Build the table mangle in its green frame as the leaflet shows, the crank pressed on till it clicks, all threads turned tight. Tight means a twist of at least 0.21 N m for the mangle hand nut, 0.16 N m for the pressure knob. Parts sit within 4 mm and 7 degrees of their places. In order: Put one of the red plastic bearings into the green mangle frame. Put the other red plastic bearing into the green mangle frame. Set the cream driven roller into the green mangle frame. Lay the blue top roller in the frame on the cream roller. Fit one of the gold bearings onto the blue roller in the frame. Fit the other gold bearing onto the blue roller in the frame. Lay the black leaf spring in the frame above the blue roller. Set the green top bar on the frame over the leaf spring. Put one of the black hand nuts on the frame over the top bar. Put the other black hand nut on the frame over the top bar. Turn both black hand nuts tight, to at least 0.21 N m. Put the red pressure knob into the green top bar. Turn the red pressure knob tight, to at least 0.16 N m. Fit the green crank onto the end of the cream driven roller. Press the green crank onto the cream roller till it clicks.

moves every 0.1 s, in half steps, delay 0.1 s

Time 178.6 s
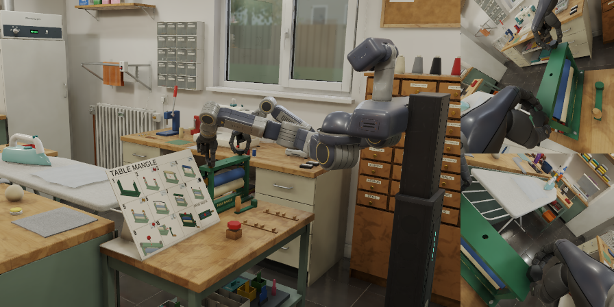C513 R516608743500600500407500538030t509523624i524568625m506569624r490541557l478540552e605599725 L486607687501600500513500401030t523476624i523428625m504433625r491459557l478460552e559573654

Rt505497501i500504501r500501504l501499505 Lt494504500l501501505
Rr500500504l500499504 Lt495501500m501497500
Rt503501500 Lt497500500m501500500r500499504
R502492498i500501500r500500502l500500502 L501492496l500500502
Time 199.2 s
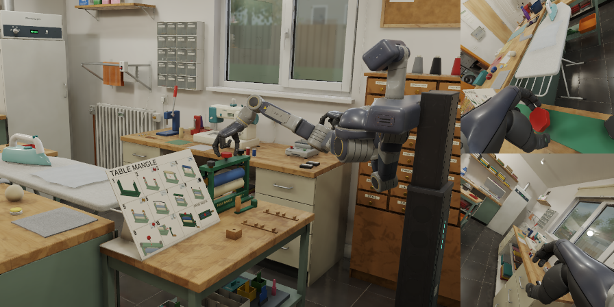C513 R618590791468581549455442568040t515519624i524574625m506574625r490541566l478539559e674634733 L501605715500600500599500512052t515487625i524419626m506419626r490459565l478461559e591581682

hold
hold
hold
Lt500494500i500506500m500506500
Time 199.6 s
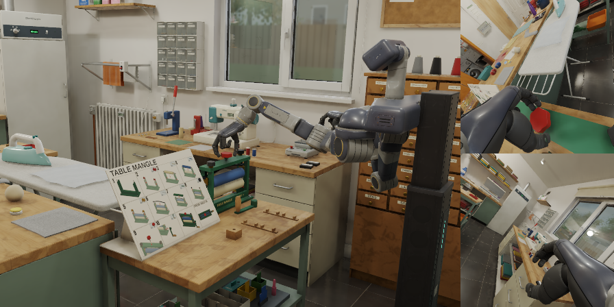C513 R618590791468581549455442568040t515519624i524574625m506574625r490541566l478539559e674634733 L501605715500600500599500516052t515487625i524419626m506419626r490459566l478461559e591581682

Lt500496500i500505500m500505500
Lt500493499i499504499m500504499r500500499
Lt500496500i500504500m500504500r500501500
Lt500496500i500505500m500505500
Lt500501500i500499500m501500500
Lt501491498i499503499m500503498r500500499l501500499
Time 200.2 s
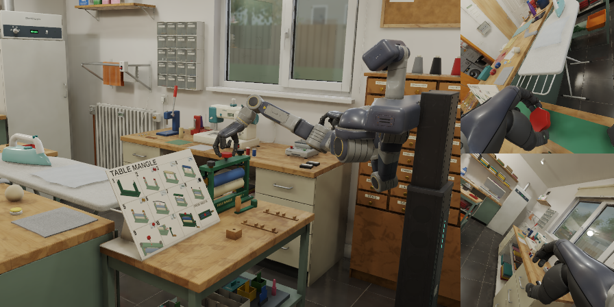C513 R618590791468581549455442568040t515519624i524574625m506574625r490541566l478539559e674634733 L501605715500600500599500515041t515482625i524426626m506426626r490460566l478461559e591581682

L503498496t501483496i499506498m500507497r500500497l501500497
L503498496500512500500t502478495i499510498m499510497
L500498498500550500500r500500497e518496503
L500498498502586498500t501479495i499511498m500511497r500500497l500500498
L501498496502600500500l500500498e488510498
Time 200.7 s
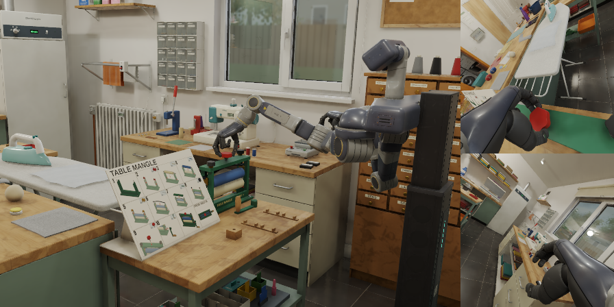C513 R618590791468581549455442568040t515519624i524574625m506574625r490541566l478539559e674634733 L501605715501600500600499499039t515479624i524426625m505426625r491460563l479461556e593581682

L500498498500604502500r500500497l500499498e463520492
L500498498500608502500r500500497l501499498
L500498498502612500500
L500498498502612498500r499499498l500499498e412462480
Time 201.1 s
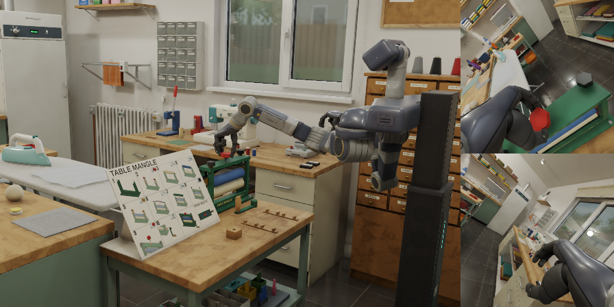C513 R618590791468581549455442568040t515519624i524574625m506574625r490541566l478539559e674634733 L501605715500600499572499430038t515480624i524426625m506426625r491460559l479460554e587581681

L500498498502612498500e403452471
Re498500500 L502498498502604500500
L502496500502596500500m500509498r500499499l500499499
L502496498502574500500
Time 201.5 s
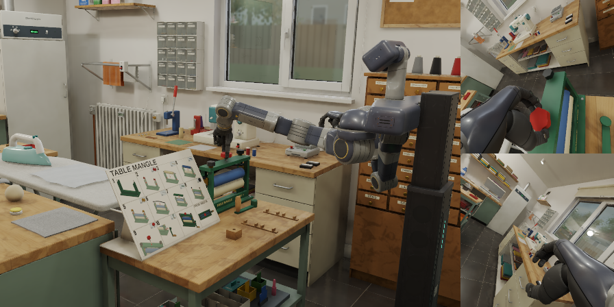C513 R618590791468581548455442568040t515519624i524574625m506574625r490541566l478539559e674634734 L501605715500600500499500400038t516480624i524426625m506427625r490460558l479459552e569573675

L503498496502538500500
Lt499478495r500499499l500500499
L504496499
hold
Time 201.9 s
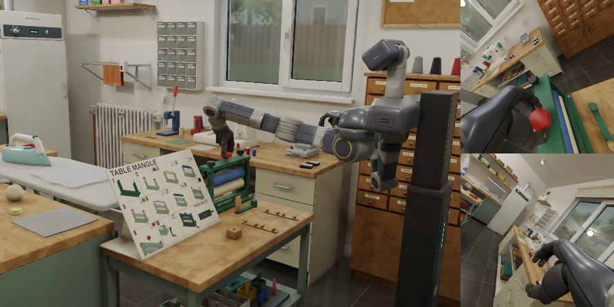C513 R618590791468581549455442568040t515519624i524574625m506574625r490541566l478539559e674634733 L501605715500600501466501406038t516480624i524426625m506427625r490459557l478458551e559570669

L502498498t500488498i499505500m500505499
L502498498498498498500t500499500i500501500m500501500
L502498500498492498500t500501500i500499500m500499500l500500501
L502498498500486500500t500502500i500497500m500497500
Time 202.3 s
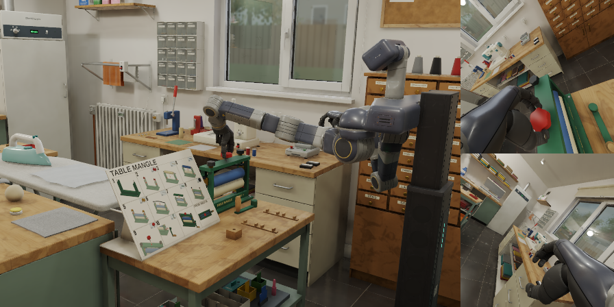C513 R618590791468581549455442568040t515519624i524574625m506574625r490541566l478539559e674634733 L501605715501600500467500406041t516482625i524426625m506426626r490458556l478458551e559570669

L502500498500466500500t500502500i500496500m500496500
L502500498498432500500t500504500i500495500m500494500r500501502l500500501e569518539
L505500497498408500500t500504500r500501504l501502503
L505500497500398500500r500503504l501502505
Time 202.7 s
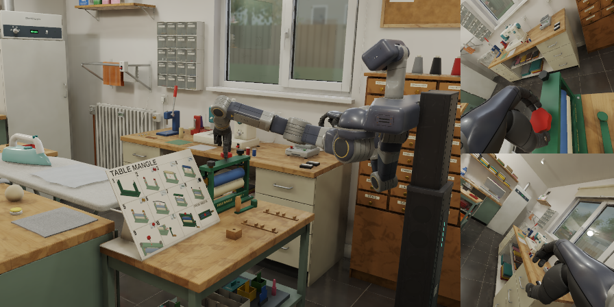C513 R617590791468581549455442568040t515519624i524574625m506574625r490541566l478539559e674634733 L501605716501600500503500400049t516485625i524421625m506421626r490459557l478458552e567572674

L503500496500396500500t500501500r500501506e587530528
L499498496498394500500l500500503
L499498496498396500500l500500502
L500500498498398502500r500500502l500500502
